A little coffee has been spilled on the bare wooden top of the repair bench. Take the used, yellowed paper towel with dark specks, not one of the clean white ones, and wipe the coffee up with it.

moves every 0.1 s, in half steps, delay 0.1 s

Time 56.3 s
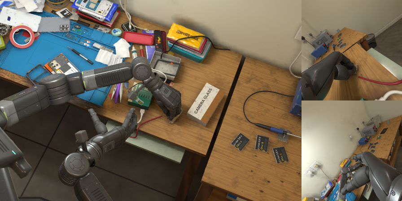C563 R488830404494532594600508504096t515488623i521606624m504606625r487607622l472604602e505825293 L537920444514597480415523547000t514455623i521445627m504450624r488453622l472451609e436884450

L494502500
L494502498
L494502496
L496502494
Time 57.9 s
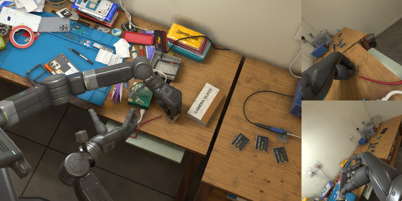C563 R488830403494532594600508504096t515488623i521606624m504606625r487607622l472604602e505825293 L538920444514597480415523547000t514455623i521445627m504451624r488454622l472451609e438883449

L490502496
L490502492
L492502490
L496502490
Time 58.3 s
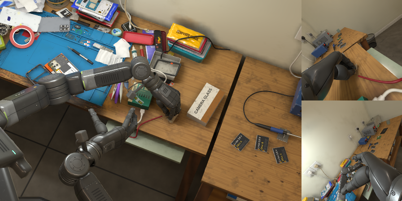C563 R488830404494533594600508504096t515488623i521606624m504606625r487607622l472604602e505825293 L536920444514597480415523547000t514455623i521445627m504451624r488454622l472451609e435885450

L498502490
L502504490
L504502492
L506502496
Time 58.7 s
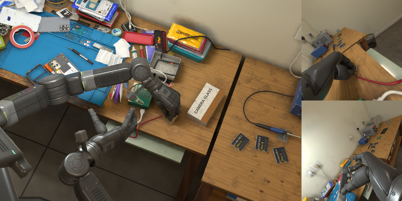C563 R488830404494533594600508504096t515488623i521606624m504606625r487607622l472604602e505825293 L537920443514597480415522547000t514455623i521445627m504451624r488454622l472451609e436885450

L506502502
L504502506
L502502508
L500502508
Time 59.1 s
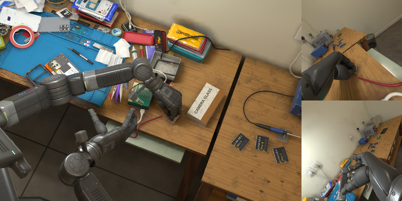C563 R488830403494532594600508504096t515488623i521606624m504606625r487607622l472604602e505825292 L538920444514597480415522547000t514455623i521445627m504451624r488454622l472451609e438883449

L496502508
L492502506
L490502504
L488502500
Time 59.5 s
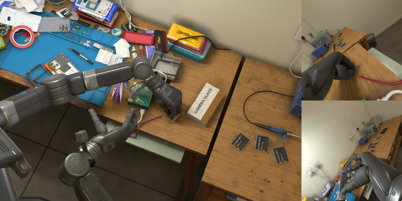C563 R488830404494532594600508504096t515488623i521606624m504606625r487607622l472604602e505825293 L538920445514597480415523547000t514455623i521445627m504451624r488454622l472451609e437883449

L488502494
L490502490
L494502490
L496502490
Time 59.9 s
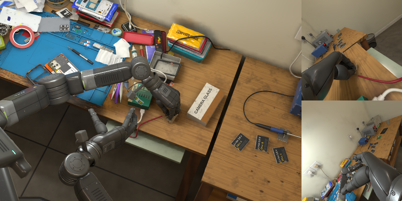C563 R488830404494533594600508504096t515488623i521606624m504606625r487607622l472604602e505825293 L537920444514597480415523547000t514455623i521445627m504451624r488454622l472451609e436884450

L500502490
L502504492
L504504494
L504502498
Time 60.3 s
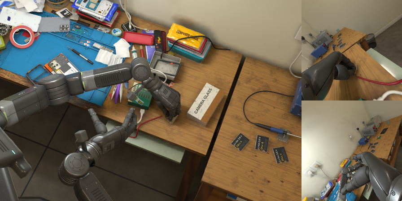C563 R488830404494532594600508504096t515488623i521606624m504606625r487607622l472604602e505825293 L537920443514597480415522547000t514455623i521445627m504451624r488454622l472451609e436885450

L504502502
L502502504
L500502504
L498502504
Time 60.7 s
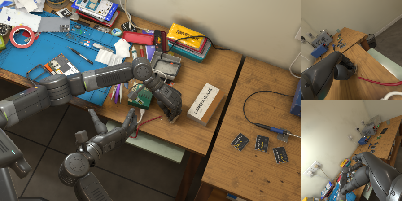C563 R488830403494532594600508504096t515488623i521606624m504606625r487607622l472604602e505825293 L538920444514597480415522547000t514455623i521445627m504451624r488454622l472451609e437884449

L496502504
hold
L496502502
hold
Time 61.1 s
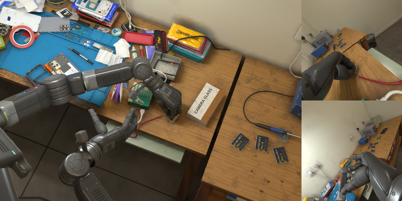C563 R488830403494532594600508504096t515488623i521606624m504606625r487607622l472604602e505825293 L538920444514597480415523547000t514455623i521445627m504451624r488454622l472451609e437884449

hold
L498492500506500498500
L496486502512500496500
L496474502518500494500t503488495i499512495m501502499
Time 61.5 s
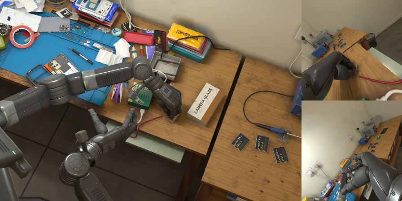C563 R488830404494533594600508504096t515488623i521606624m504606625r487607622l472604602e506825293 L538919445516597483415522548000t514455623i521445627m504451624r488454622l472451609e436884450

L494468504524502491500t502493498i499509497m501501500
L496468514528502489500t502495498i499508497m501500500
L497478526532502489500
L497488538532502487500m500501500
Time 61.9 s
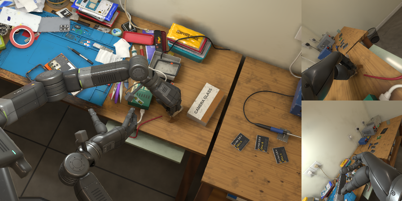C563 R488830404494532594600508504096t515488623i521606624m504606625r487607622l472604602e505825293 L537914449522598501417518553000t514455623i522445627m505450625r488454622l472451609e433883454

L497496544534502487500
L497506544532502487500
L497512536532502487500
L497522524530502489500
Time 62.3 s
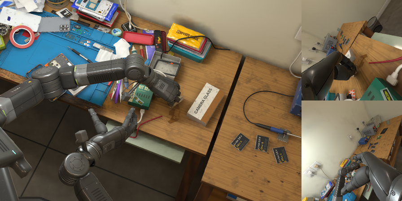C563 R488830404494533594600508504096t515488623i521606624m504606625r487607622l472604602e505825293 L537915458531593522419513557000t514455623i522445626m504450625r488454622l472451609e429884457

L498526512526502491500
L498524504518502494500
L498516500512502494500
L498506500508500496500
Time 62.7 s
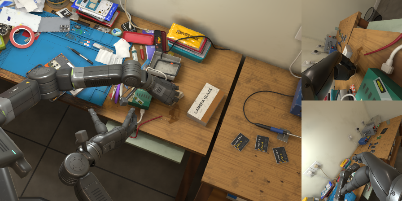C563 R488830404494533594600508504096t515488623i521606624m504606625r487607622l472604602e505825293 L538919460536587534421510560000t514455623i522445626m504450625r488454622l472451609e426887457

Lt502493498i499509497m500501499
Lt502492497i499510497
Lt502490497m500502499
Lt502488496i498512496
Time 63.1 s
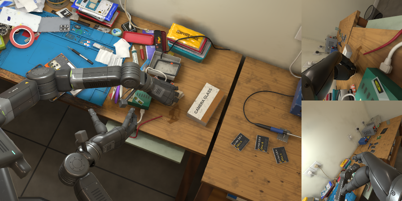C563 R488830404494532594600508504096t515488623i521606624m504606625r487607622l472604602e505825293 L538919460537586535421509560000t514455624i522445627m504450625r488454622l472451609e425887457

Lt503486495m500503499
Lt502489496i499511496m500502499r500498500l500499500
Lt502497498i500504498m500497500r500494500l500495500
Lt501505500i500499499m500495500r500492500l500494500
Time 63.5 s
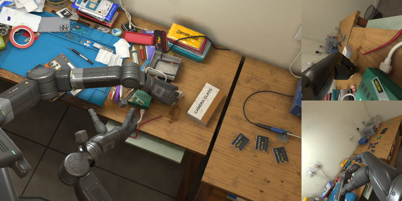C563 R488830404494533594600508504096t515488623i521606624m504606625r487607622l472604602e506825293 L538919461537586535421509560000t514455624i522445627m504450625r488453622l472450609e425887457

L498502498t501513501i500491500m500491501r500487500l500488500
Lt501519501i500488499m500486501l500487500
Li499487499r500491500
Lt500507500i499489498r500493500l501493500
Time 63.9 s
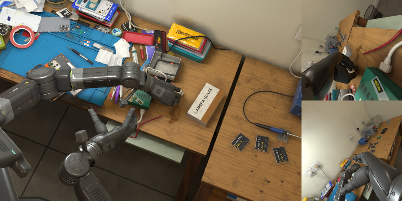C563 R488830404494533594600508504096t515488623i521606624m504606625r487607622l472604602e506825293 L537919461536586535421509560020t515471624i521435625m504437625r488439622l472436609e425887457

Li499494499
L498496498t501503501i500500501m500498500r500495500l500496500
L498492498m500498500l500497500
L498484498t501505501i501501501m500496500r500496500l500496500
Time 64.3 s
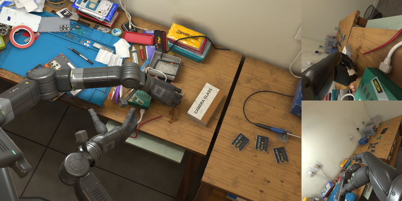C563 R488830404494533594600508504096t515488623i521606624m504606625r487607622l472604602e505825293 L537919460536586535420509560026t515474625i521431626m504433626r488433622l472431609e425887457

L500472498t501504500
L496454496502500498500t500504500i500497500m500496500r500496500l500496500
L490438490504500496500m500497500
L479434481510500490500t500503500i500496500m500496500r500496500l500496500
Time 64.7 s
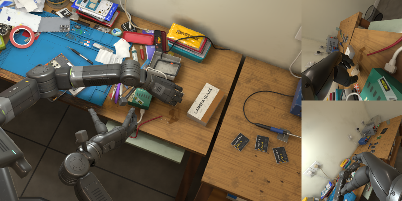C563 R488830404494533594600508504096t515488623i521606624m504606625r487607622l472604602e505825293 L537911460537585536421509560034t515478625i521429626m504429626r488429622l473427609e425885459

L467442467518500484500t500503500i500497500m500497500r500497500l500496500
L459452457521500479500t500503500i500497500m500497500r500496500l500496500
L457458455521500477500t500504500i500496500m500496500r500496500l500496500
L461462459521500477500l500497500
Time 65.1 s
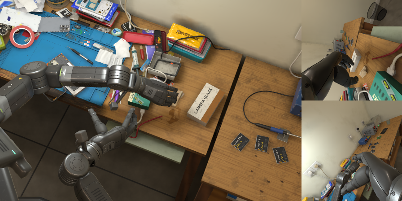C563 R488830404494532594600508504096t515488623i521606624m504606625r487607622l472604602e505825293 L530901453548574547422512561041t515481625i521425626m504425626r488424622l472422609e416887463

L465468465519500479500t500505500i500496500m500495500r500496500l500496500
L471474473516500486500t500503500m500497500
L479480479510500490500t500505500i500495500m500495500r500495500l500495500
L488488486506500494500
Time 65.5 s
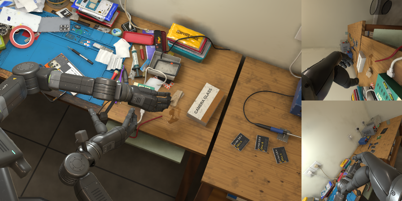C563 R488830404494533594600508504096t515488623i521606624m504606625r487607622l472604602e505825293 L525896448555564554423514563049t515485625i521422626m504421626r487421622l472419609e411889463

hold
hold
hold
hold
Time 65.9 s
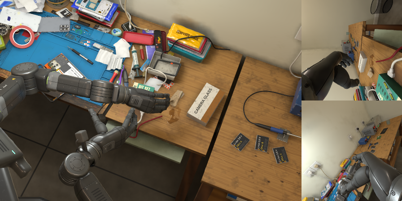C563 R488830404494533594600508504096t515488623i521606624m504606625r487607622l472604602e505825293 L524895447557562555424514563055t515488625i521418626m504418626r487418622l472415609e410890463

hold
hold
hold
hold
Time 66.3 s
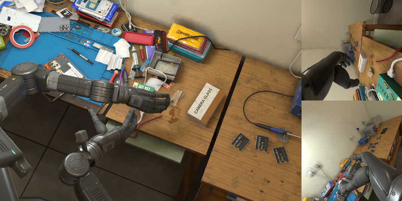C563 R488830404494533594600508504096t515488623i521606624m504606625r487607622l472604602e505825293 L524895447557562555424514563055t515488625i521418626m504418626r487418622l472415609e410890463

hold
hold
hold
hold
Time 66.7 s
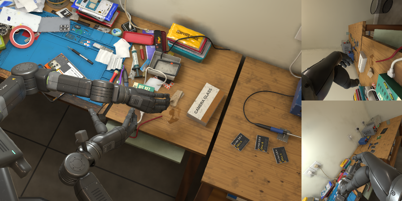C563 R488830404494533594600508504096t515488623i521606624m504606625r487607622l472604602e506825293 L524895447557562555424514563055t515488625i521418626m504418626r487418622l472415609e410890463

hold
hold
hold
hold
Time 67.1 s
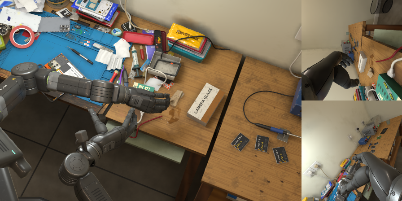C563 R488830404494533594600508504096t515488623i521606624m504606625r487607622l472604602e506825293 L524895447557562555424514563055t515488625i521418626m504418626r487418622l472415609e410890463

done
